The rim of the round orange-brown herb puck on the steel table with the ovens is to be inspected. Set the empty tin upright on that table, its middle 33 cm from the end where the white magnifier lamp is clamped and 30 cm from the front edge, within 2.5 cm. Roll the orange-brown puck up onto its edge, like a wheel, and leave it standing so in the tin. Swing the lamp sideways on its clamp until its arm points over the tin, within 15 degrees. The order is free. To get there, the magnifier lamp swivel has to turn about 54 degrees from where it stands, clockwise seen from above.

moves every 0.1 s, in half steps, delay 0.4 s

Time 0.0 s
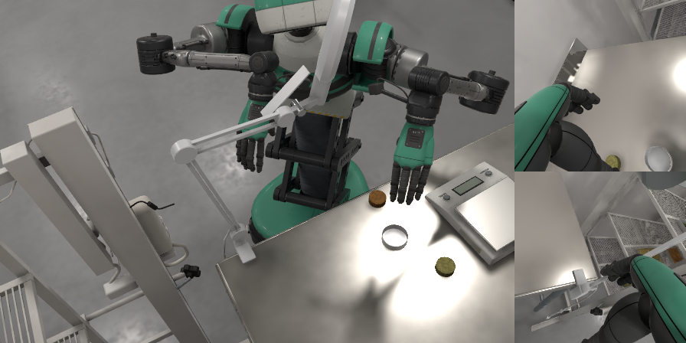C553 R472757456500600501466500406096t515488623i521606624m504606625r487607622l472604602e404723516 L548745420500600501535499594096t515512623i521394624m504394625r487393622l472396602e609749482

hold
Lm500502500
Li498500500m500519499r500511501l500502501
Li496500500m500544485r500542494l502524507
Li495500500m501555462r502563467l506554496
Lm502540457r503550448l507561468
Li498500500m502517469l505538455
Lm501504488l501510466
Lm500501494l500499484
Lm500500495r500500495l500499494
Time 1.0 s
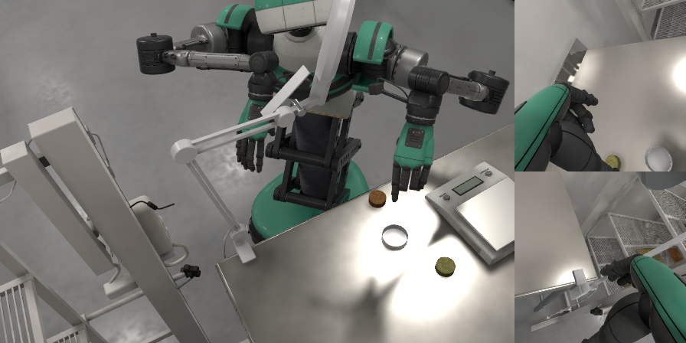C553 R472757456500600501466500406096t515488623i521606624m504606625r487607622l472604602e404723517 L548745420500600501535499594076t515512623i517395624m505448599r488450602l476438605e609749482

L501512502500498500500
L501534502500496500500
L502564503500494500500
L502588503500492500500
L505604504500488500500
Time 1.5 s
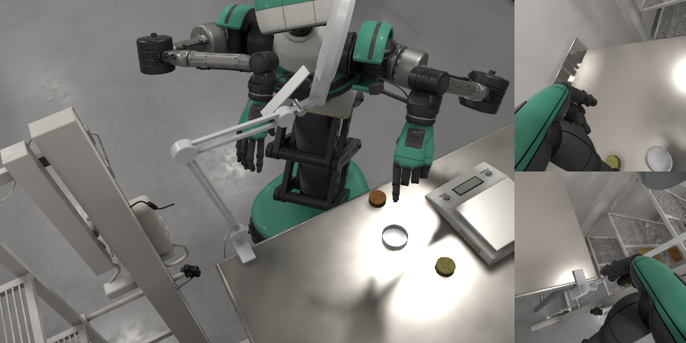C553 R472757456500600501466500406096t515488623i521606624m504606625r487607622l472604602e404723516 L548745420500600501535499594072t515512623i515394624m506456575r490460568l479461561e609749482

L505612504498488501500
L505614504498488501500
L502614503498488501500
L502610503500488500500
L502606503500488500500
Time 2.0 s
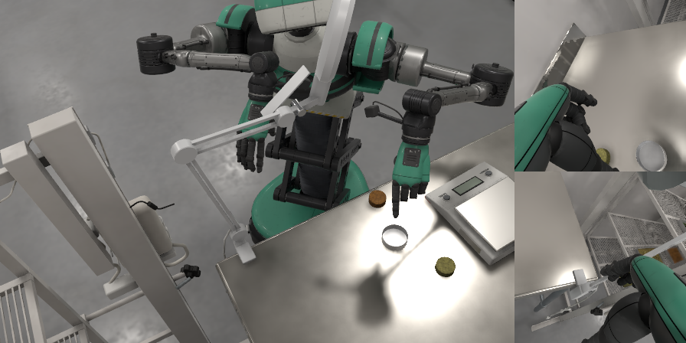C553 R472757456500600501466501406096t515488623i521606624m504606625r487607622l472604602e404723516 L549764420500600501528499596072t515512623i515394624m506456574r490460566l479461560e615752491

L504588502500490500500
L502564503498492501500
L501534502
L501514502500498500500
hold
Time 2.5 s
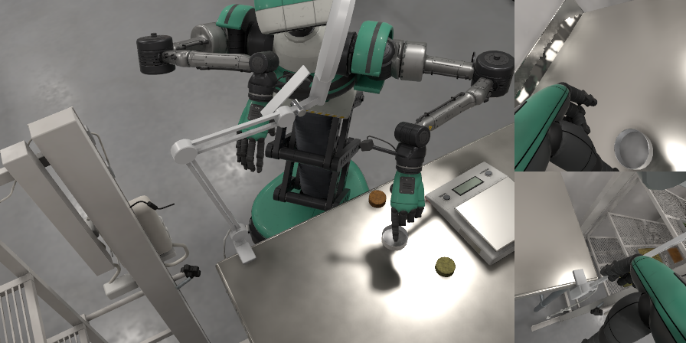C553 R472757456500600501466501406096t515488623i521606624m504606625r487607622l472604602e404723516 L550794421500600500517499599072t515512623i515394624m506456574r490460566l479461560e620752501

hold
hold
hold
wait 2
L498498501
hold
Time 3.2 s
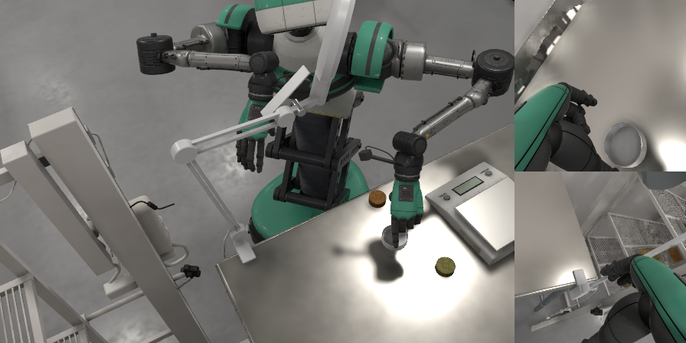C553 R472757456500600501466500406096t515488623i521606624m504606625r487607622l472604602e404723516 L550799421500600500515500599072t515512623i515394624m506456574r490460566l479461560e620752501

hold
L500502500
L500518500t500494502i500505502
L500538500t500489502i500511502
L501558502t500495501i500504501l500500499
L501568502t500483503i500516503m500500498r500499498l500500498
L500562500t500499500i500503500m500500501r500499500l501500500
L500544500t500499499m500500501
L500522500t500505498r500500501l500500501
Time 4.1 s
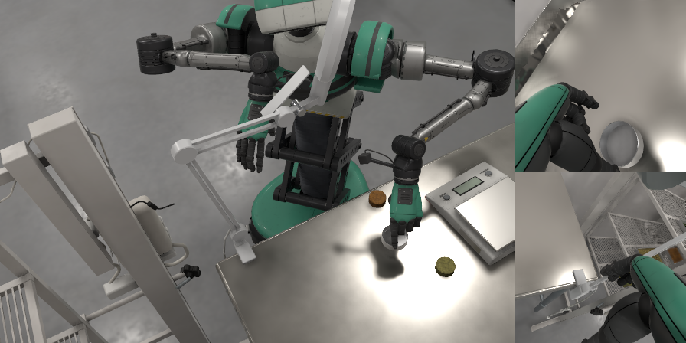C553 R472757456500600501466500406096t515488623i521606624m504606625r487607622l472604602e404723516 L550804421500600500515500599060t515504625i515403626m506456574r490460566l479461560e620752501

hold
L500500500t500487501i500514501m500500498r500500498l500500498
Lt500499500i500500499m500501500r499500500l501500500
Lt500493500i500506500m500500499r500500499l500500499
Lt500501499i500497499m500500501r500500501l500500501
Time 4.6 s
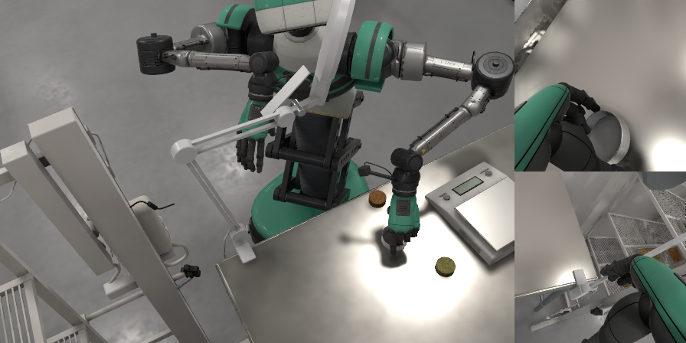C553 R472757456500600501466500406096t515488623i521606624m504606625r487607622l472604602e404723516 L550815422500600500515500599055t515501625i515406626m506456574r490459566l479461560e619753500

Lt500499499i500503499
Lt500498499i500503499
Lt500496500i500505500
Lt500495500i500506500
Lt500499500i500501500
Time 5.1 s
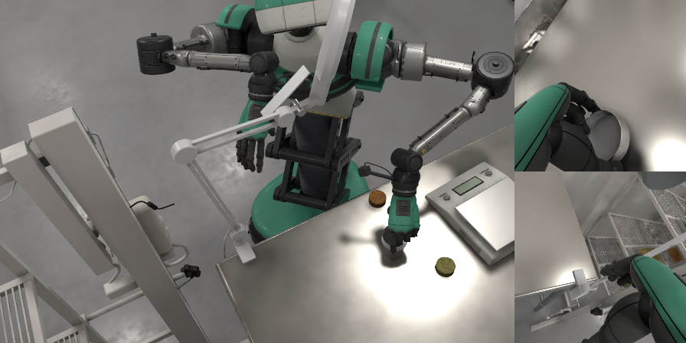C553 R472757456500600501466500406096t515488623i521606624m504606625r487607622l472604602e404723516 L550815422500600500515500599045t515495625i515413625m506456574r490460566l479461560e619753500

Lt500496500i500504500m500500499r500500499l500500499
Lt500494500i500505500m500500497r500500497l500500497
L500492500t500493500i500506500l501500497
L500480500i500506500m500500497r500500497
L500464500m500500497r500500497l501499498
L501454502m500500497l500499498
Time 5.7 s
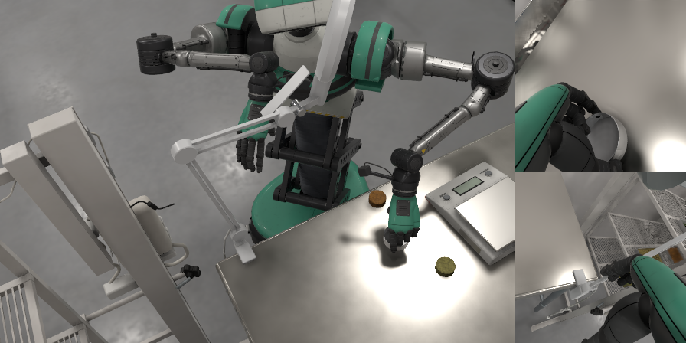C553 R472757456500600501466500406096t515488623i521606624m504606625r487607622l472604602e404723516 L550815422500600500515500599040t515492624i515417625m506456574r490460566l479461559e619753500

L501454502m500500497r500499497
L501462502
L498476501m500500498l500499499
hold
hold
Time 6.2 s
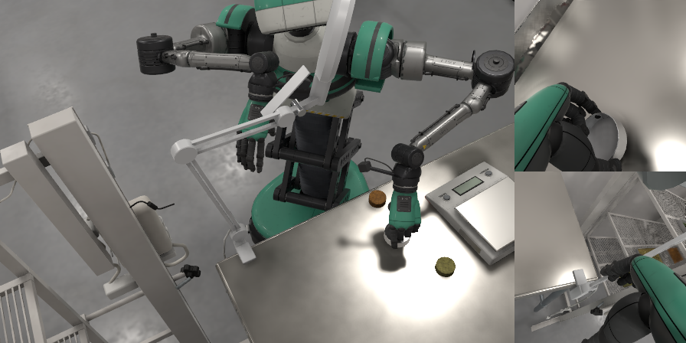C553 R472757456500600501466500406096t515488623i521606624m504606625r487607622l472604602e404723516 L551809421500600500515500599039t515491624i515417625m506456569r490460561l479460555e620752501

hold
L493500483
L487498463
L478500438500498500500
L473500422500496500500
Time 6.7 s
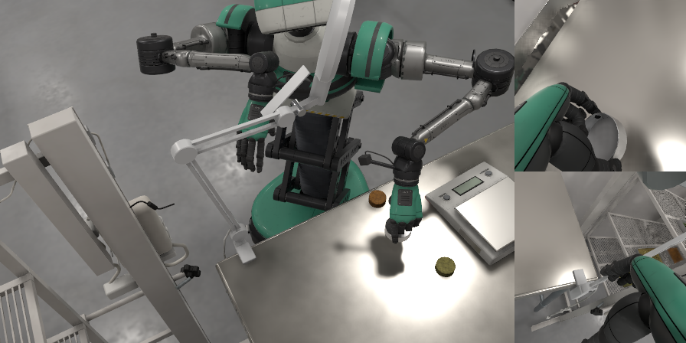C553 R472757456500600501466500406096t515488623i521606624m504606625r487607622l472604602e404723516 L550804422500600500515500599039t515491624i515417625m506456566r490459559l479459554e620752501

L465500411e452530424
L464498406
L464496402497496499500
L465502403
L465506403497496499500
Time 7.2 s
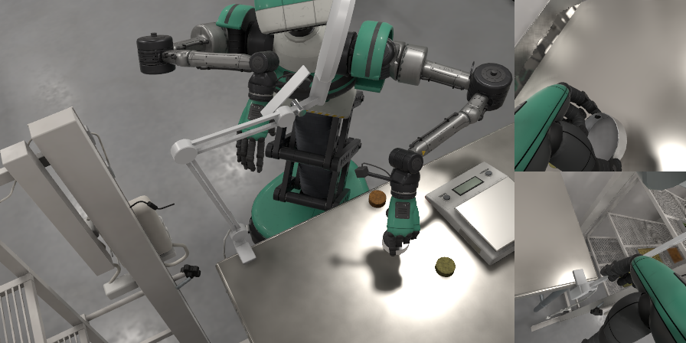C553 R472757456500600500466500406096t515488623i521606624m504606625r487607622l472604602e404723516 L547804411500600501514499599039t515491624i515417625m506456566r490459559l479459554e615757491

L468516411
L478536441e454512466
L490552471498498501500
L500550493
L500534500
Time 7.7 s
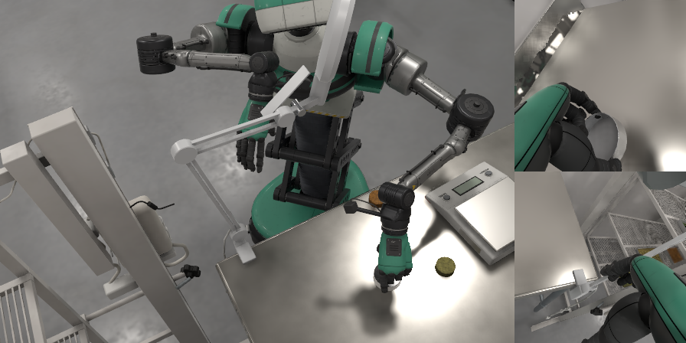C553 R472757456500600500466500406096t515488623i521606624m504606625r487607622l472604602e404723516 L538805387500600501511499599039t515491624i515417625m506456566r490459559l479459554e599764473

L501516502
hold
hold
hold
hold
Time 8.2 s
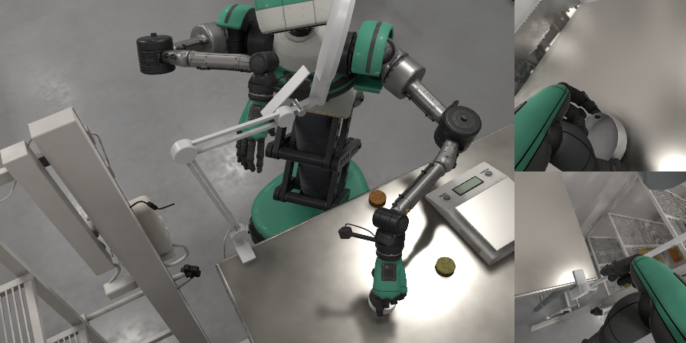C553 R472757456500600501466500406096t515488623i521606624m504606625r487607622l472604602e404723516 L535815378500600501510500599039t515491624i515417625m506456566r490459559l479459554e593767468

Lt500497500i500503500
Lt500499500i500501500
Lt500501500i500499500
Lt500502500i500498500
Lt500503500i500498500
Lt500503500i500497500
Lt500508500i500491500m500500503r500500502l500500502
Li500490500m500500505r500502503l500502503
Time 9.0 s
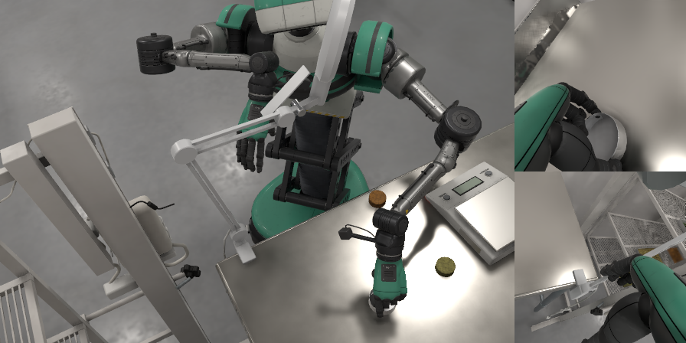C553 R472757456500600501466500406096t515488623i521606624m504606625r487607622l472604602e404723516 L535815378500600500510500599041t515492624i515416625m506456566r490459559l479459554e593767469

Lm500500506r500502503l500501504
Lt500502500m500500505r500501503l501501503
L500488500l500500502
L500466500r500500502l500500501
L501444509501504502500r500500502l500500501
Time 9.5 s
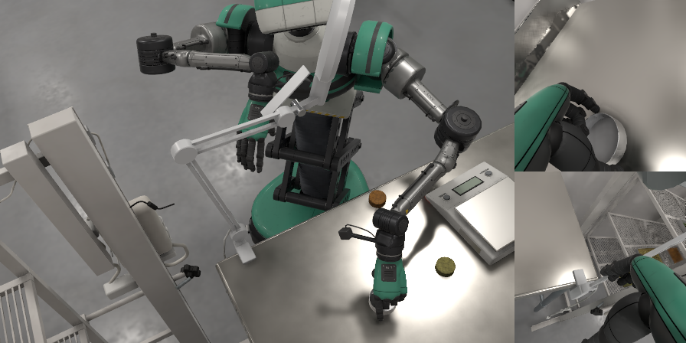C553 R472757456500600501466500406096t515488623i521606624m504606625r487607622l472604602e404723516 L535815378500600500510500599054t515500624i515406625m506457570r490460562l478460556e593767469

L506428527503508505500
L511440550508516512500
L519468572512524518500
R501498502 L520496585514528522500
L522506588515530523500
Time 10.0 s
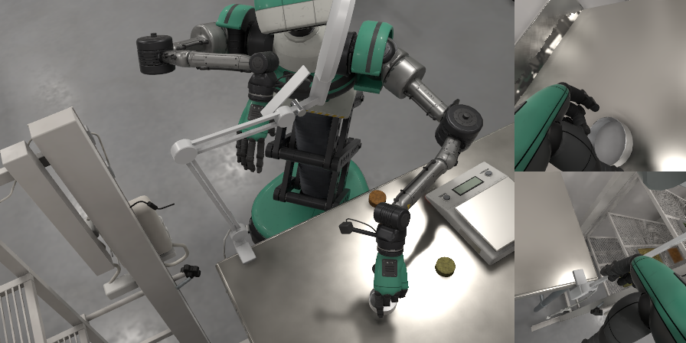C553 R472757456500600501466501406096t515488623i521606624m504606625r487607622l472604602e404723516 L535808379499600501512500599056t515501624i515405625m506457574r490460565l478461559e594766469

L521506589517530525500
L521506589517532525500
L521506589515532523500
L521506589515530523500
L521506589517530525500
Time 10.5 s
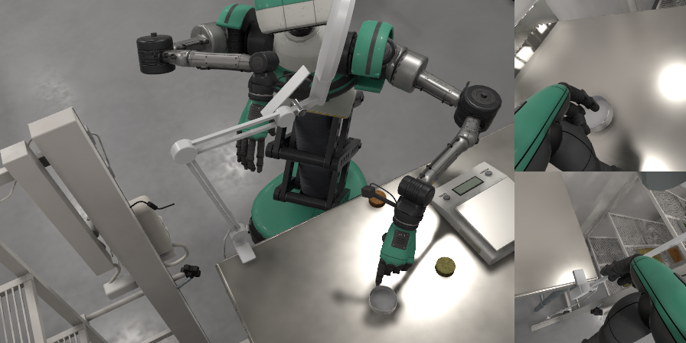C553 R472757456500600501466501406096t515488623i521606624m504606625r487607622l472604602e404723517 L539803401482597513535494593056t515501624i515405625m506456574r490460566l478461559e610761483

L520508588517530525500
L520508588517530525500
L518508589517530525500e519484543
L518506586515530523500e514488539
L518504582514530524500
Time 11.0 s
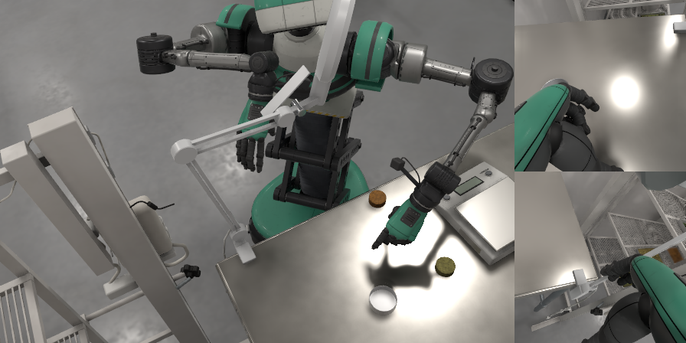C553 R472757456500600501466501406096t515488623i521606624m504606625r487607622l472604602e404723517 L543804424469590531560493580056t515501624i515405625m506456574r490460566l478461559e619753498

L516506571513526520500
L511504553510518515500
L507504532507512507500
hold
hold
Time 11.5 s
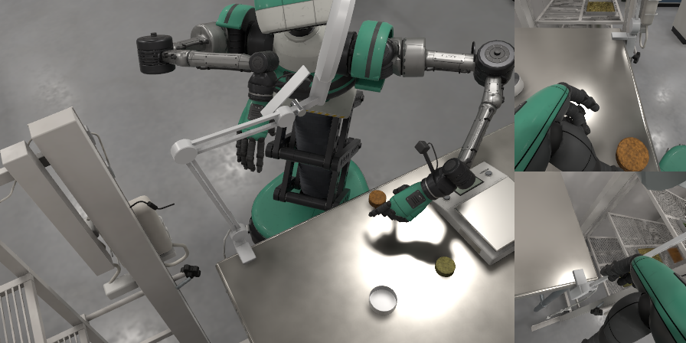C553 R472757456500600501466501406096t515488623i521606624m504606625r487607622l472604602e404723516 L547804443462579548577498564056t515501624i515405625m506456574r490460566l478461559e622750506

L500500500
hold
L498502501t500497500i500503500
L493512504t500492500i500508500
L488524508t500495500i500504500
L488536510t500495500i500505500m500500499r500499499l500500499
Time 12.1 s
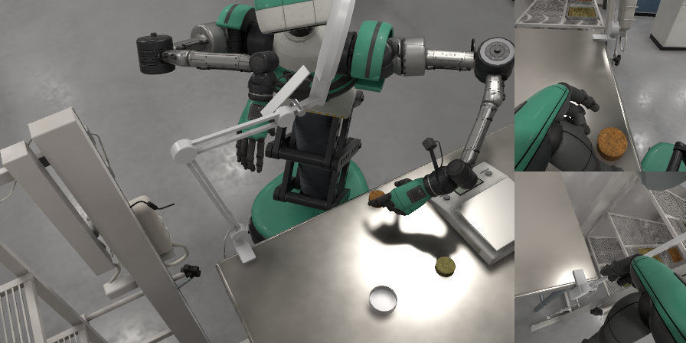C553 R472757456500600501466500406096t515488623i521606624m504606625r487607622l472604602e404723516 L548805449462576553581500558056t515501624i515405625m506456574r490460566l478461559e622749509

L489542509t500499500i500502500m500500501r500499501l501500500
L492540506t500496500i500505500
L497530502t500496500i500505500m500500501l500500501
L500516500t500496500
Lt500496500i500504500m500500499r500500499l500500499
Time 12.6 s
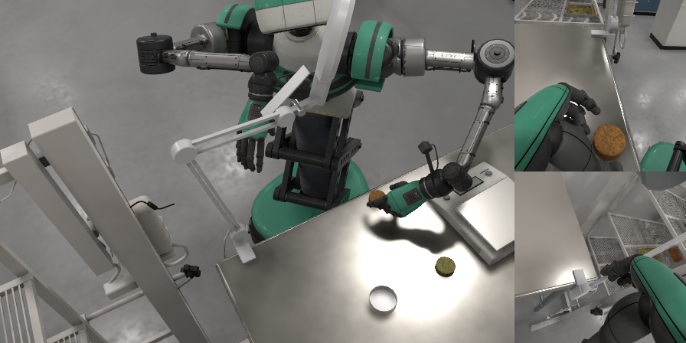C553 R472757456500600501466500406096t515488623i521606624m504606625r487607622l472604602e404723517 L546811451462576553581500558045t515494624i515412625m506457574r491460565l479461559e622750507

Lt500499500i500501500r499500500l500501500
Li500499500
hold
Lt500496500i500505500m500500501
Li500505500l500499500
Lt500496500i500505500
